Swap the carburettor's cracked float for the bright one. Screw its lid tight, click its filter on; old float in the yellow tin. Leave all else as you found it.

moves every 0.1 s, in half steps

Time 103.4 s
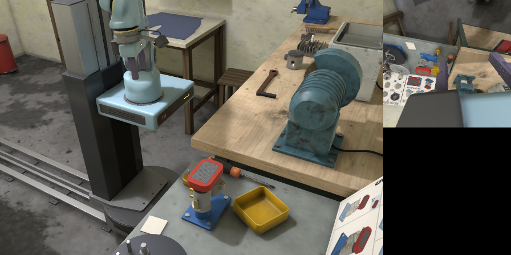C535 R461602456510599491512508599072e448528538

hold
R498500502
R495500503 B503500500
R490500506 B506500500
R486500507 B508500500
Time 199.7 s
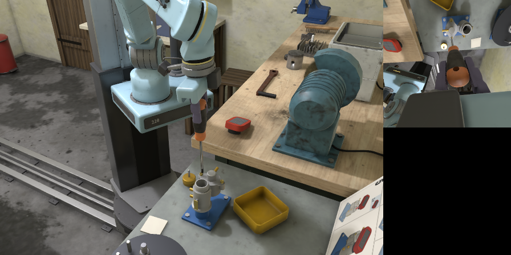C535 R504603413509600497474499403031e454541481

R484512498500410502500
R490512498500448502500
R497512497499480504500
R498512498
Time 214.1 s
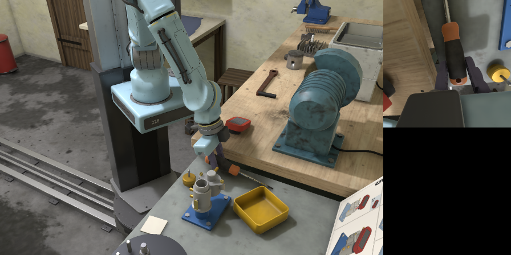C535 R518660441526596486451500413032e466545477

R495532503
R498520502503500505500
R498510502
hold
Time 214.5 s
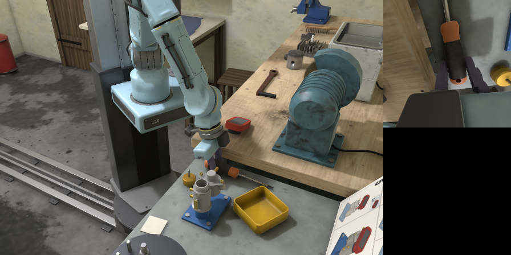C535 R517664441523596487451500413031e469547476

hold
R500506502503500503515
hold
R500504502
hold
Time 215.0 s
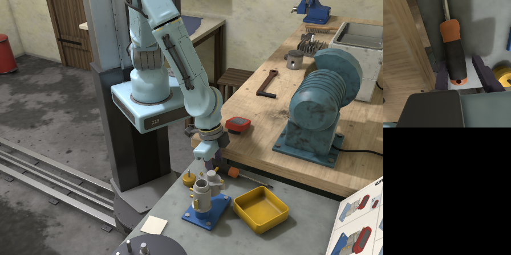C535 R517664442523597488451500413046e469548475

hold
R502500502
hold
R502500502
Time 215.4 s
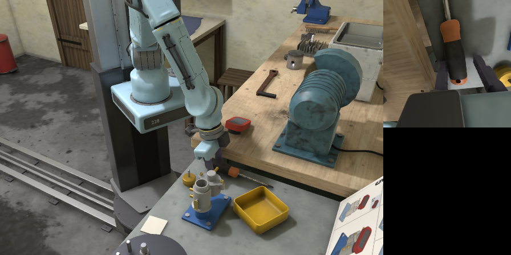C535 R517664442522597488451501413046e469548475

hold
hold
hold
R500478500
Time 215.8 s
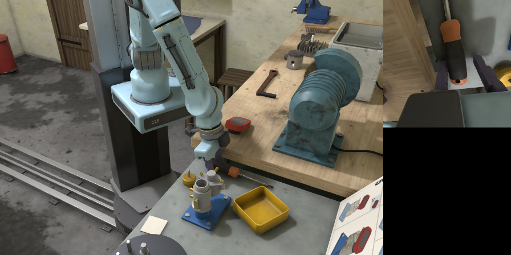C535 R517664442522597488451501413046e469548475

R500450500
R499416496500504500500e457462535
R498394489502512500500e455456545
R497392469504536499500e475460548
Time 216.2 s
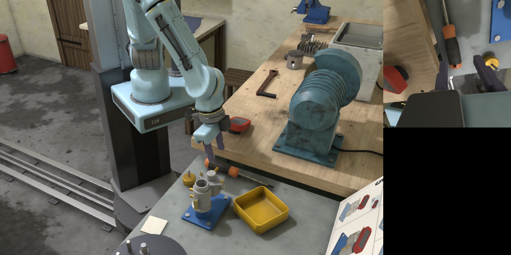C535 R517648441521597488447501415046e461540483

R495412448509564498490e503474533
R494444427515590499500e527496508
R491468414518606500500
R491488414522608501500
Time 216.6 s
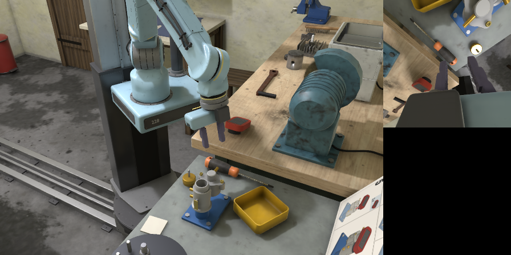C535 R515634426513598486407507463036e466538486

R490494416524608503500
R492498428521594507500
R494500443517576508500
R495502460511554505500
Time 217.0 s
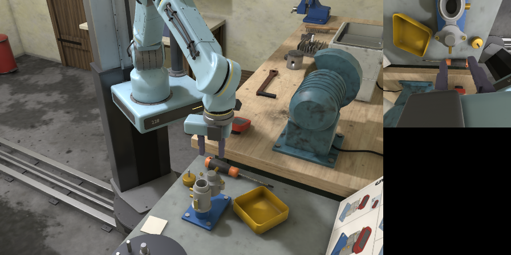C535 R514632410502600497407503535036e477548477

R497502477507530504500
R498502489503514503500
R501502496
hold
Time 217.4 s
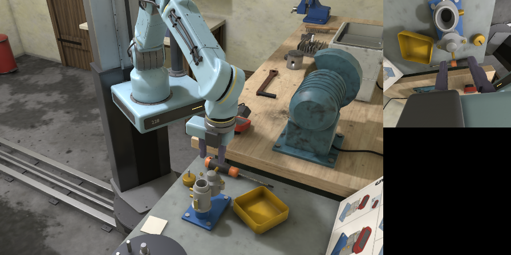C535 R514633407500600500413500549036e479551474

hold
R498510491
R493522484
R493538486
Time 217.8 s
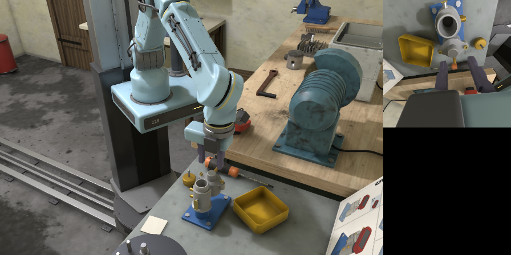C535 R513635405500600500412500548036e479553472

R497544493
R498536500
R496522501e492506492
R496510501
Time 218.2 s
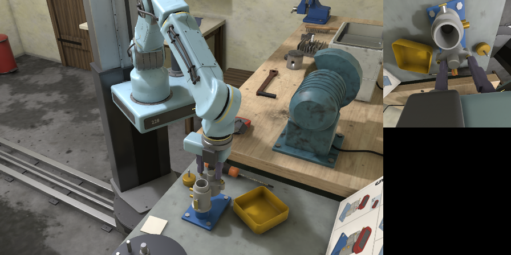C535 R512643405500600500412500548036e479556470

R498504500
hold
R500500500500500500464
R500500500
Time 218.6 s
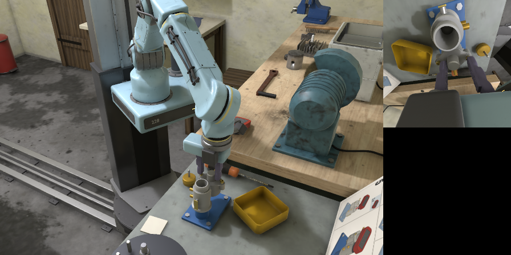C535 R512643405500600500412500548036e478556469

hold
hold
hold
hold
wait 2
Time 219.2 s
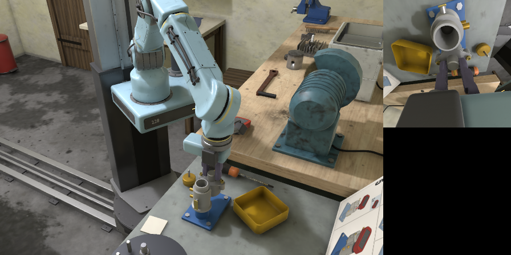C535 R512643405500600500412500548021e478556470

R500496500
R500492500
R500488500
R500486500
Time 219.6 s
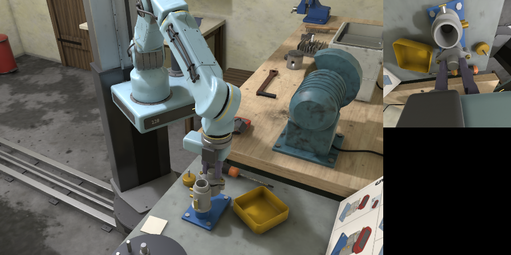C535 R512641405500600500412500548021e478556470

hold
hold
R500500500
hold
R500496500
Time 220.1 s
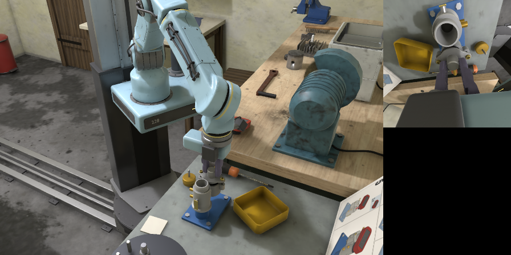C535 R512641405500600500412500548021e478555470

R500480500
R494462501
R467452499
R436456494
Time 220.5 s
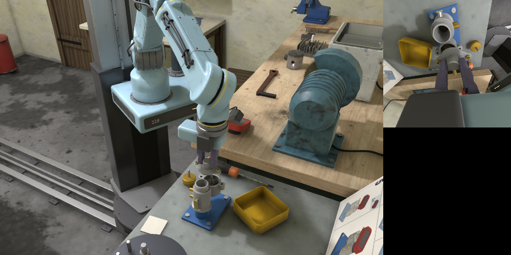C535 R507633404500600499412500548021e476552473

R406480491
R397510493
R413552493
R440584494
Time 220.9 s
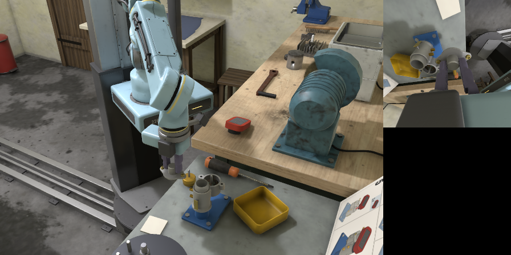C535 R487638403500600500412501548021e466550473

R472602498
R492598500
R500580500e496536470
R500556500e495528478
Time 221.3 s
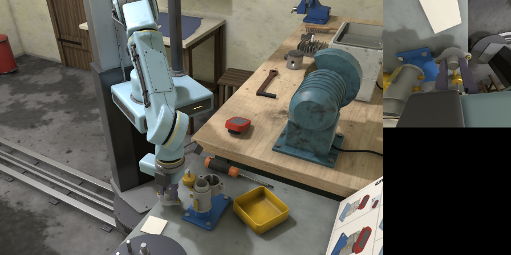C535 R485658402500600500412500548021e464558465

R500536502e499518487
R502520500e501510494
R500508500e502504498
hold
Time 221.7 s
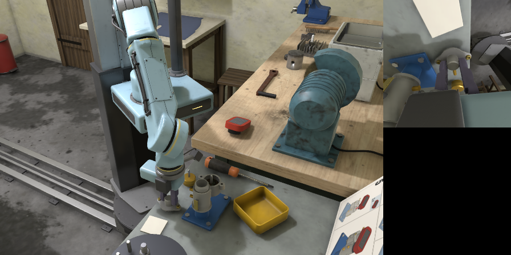C535 R485662402500600500412500548021e464561463

hold
R500502500500500500515
hold
hold
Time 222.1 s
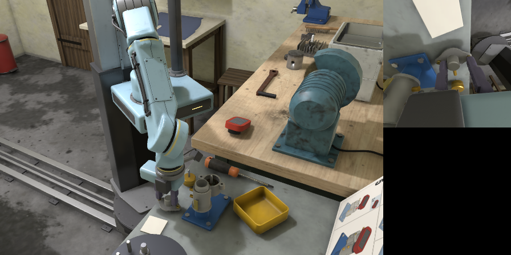C535 R485662402500600500412501548035e464561463

hold
hold
R502500498
R505500497
hold
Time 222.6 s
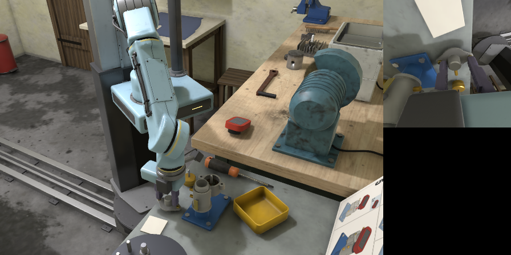C535 R486662402500600500412500548036e465561463

hold
hold
R500482500
R500460500
R502432500498498500500
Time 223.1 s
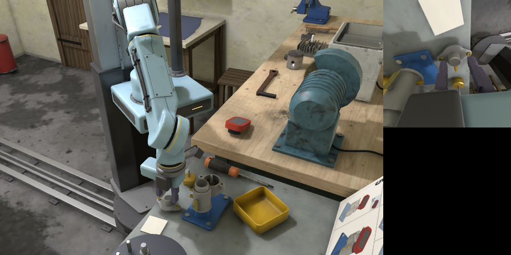C535 R486658402500600500413501548036e465559465

R508412502494492499500
R526412510484472496500
R547428519474450496479
R564456525467432499500
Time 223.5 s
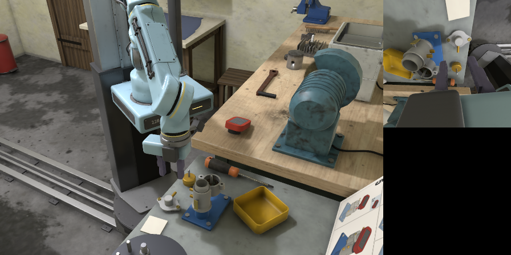C535 R491640404504599488404507528034e464547475

R574476527465422502500
R570488526468428505500
R556494523475444509500
R538496515484462507500
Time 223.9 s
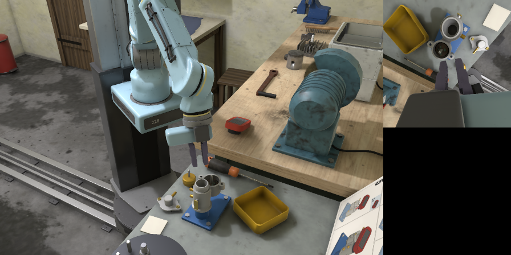C535 R506637410511595469403504475015e466541482

R523498509491478504500
R509500504496490501500
hold
R498500498500500500500
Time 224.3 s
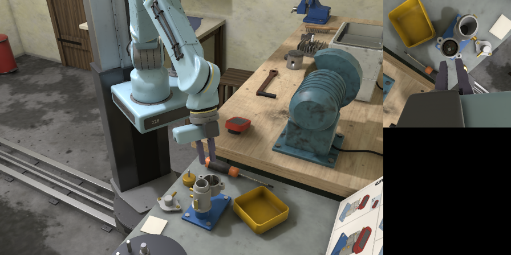C535 R509636411513593467407501464015e467540483

R498500500
R500502498
R504510491
R506520483
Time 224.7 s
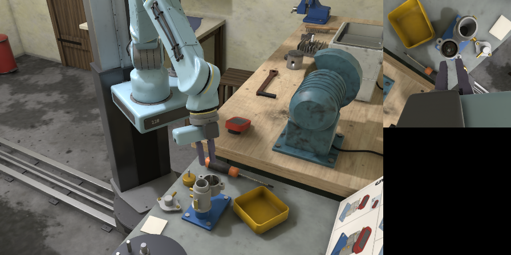C535 R509637411513593467406501465015e467541482

R507532479
R506538481
R503534486
R500522492
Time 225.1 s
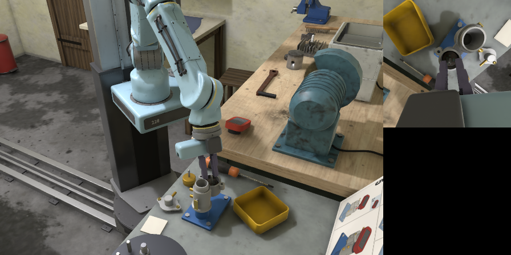C535 R510644406513593467406501465015e470546477

R497510495e494506490
hold
hold
R500500500500500500485
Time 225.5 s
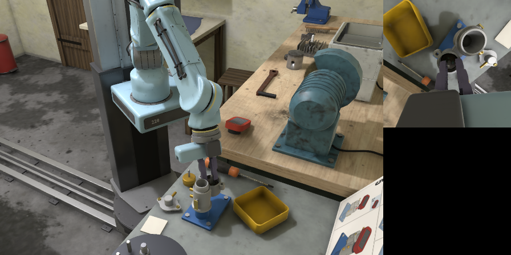C535 R510646406513593467406501465015e469547476

R500500500
hold
hold
hold
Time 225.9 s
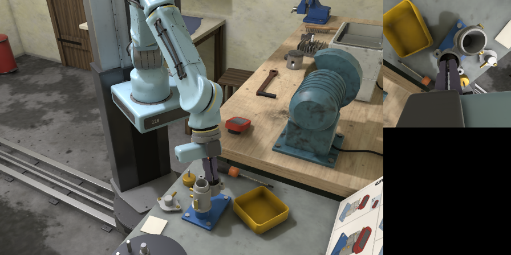C535 R510646406513593467406501465004e469547476

hold
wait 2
R500484500
R500468500
R500454500
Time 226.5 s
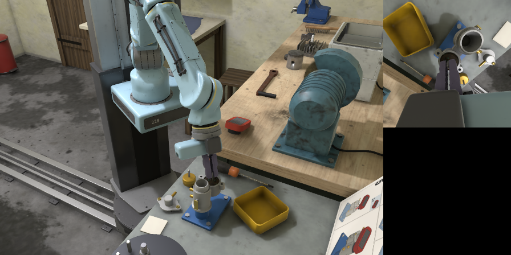C535 R510642406513593467406501465004e468545477

R509452498
R540464487500494500500
R575482476500490500500
R593508470500488500500
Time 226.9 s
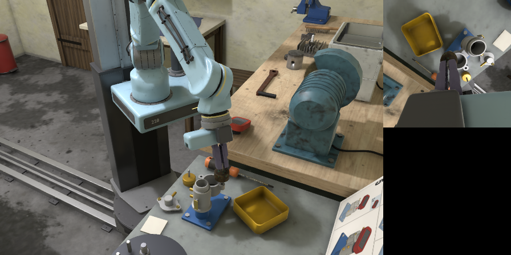C535 R518635403514593467408501461004e471546477

R595520470500486500500
R580526473500488500500
R565528478498492500500
R542520487498494500500
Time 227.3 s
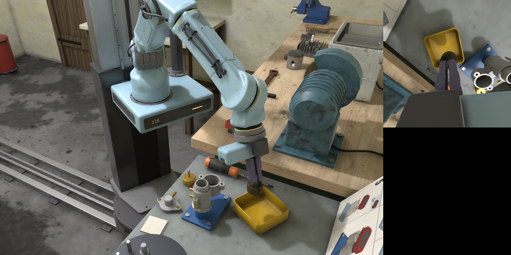C535 R536640397517593469412500453004e481557470

R526512494
R511506496
hold
hold
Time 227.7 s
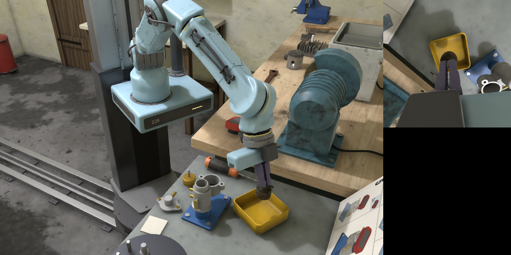C535 R540641396518593469412500452004e484559469

hold
R500522498
R500546498
R500562498
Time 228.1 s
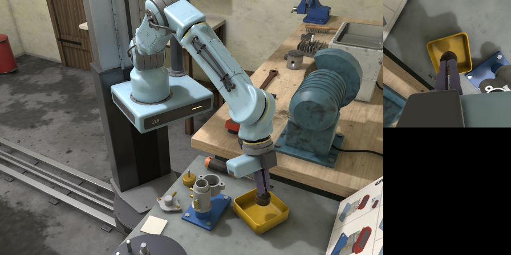C535 R540648396518593469412500452004e484561467

R500562500
R500548500
R500530500
hold
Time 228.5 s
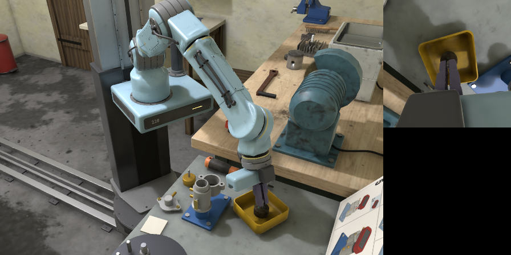C535 R540657396518593469412500452004e486566465

hold
R500502500
hold
R500502500500500500510
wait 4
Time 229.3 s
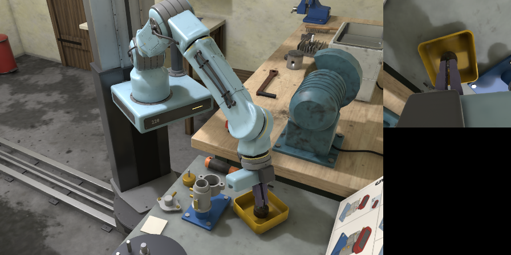C535 R540657396518593468412500452009e487566465

hold
hold
R502498500
R504500501
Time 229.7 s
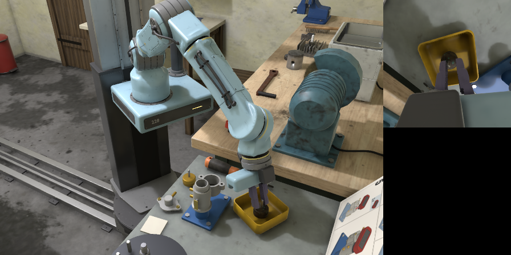C535 R540657396518593469412500452016e487566465

hold
hold
hold
R500478502e487492501
R497456503e482478508
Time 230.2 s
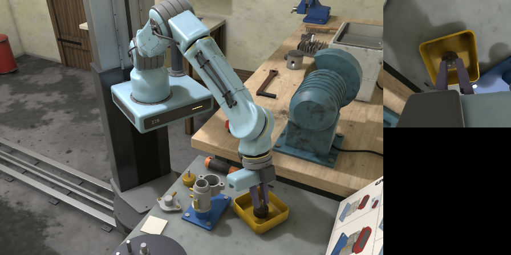C535 R541656396518593469412500452016e486566465

R478436516500502500500e476454525
R458430533502504500506
R430450554502508500500
R413482566504510501500
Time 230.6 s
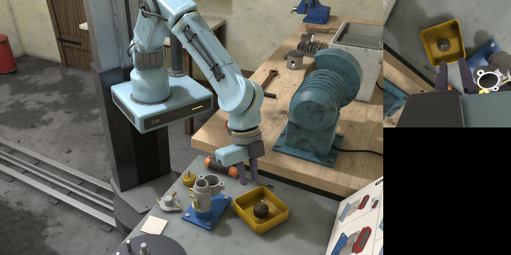C535 R534643401517593468411500454020e479553473

R405500573504512501500
R405504573504512501500
R405510575504510501500
R406514571504510501500
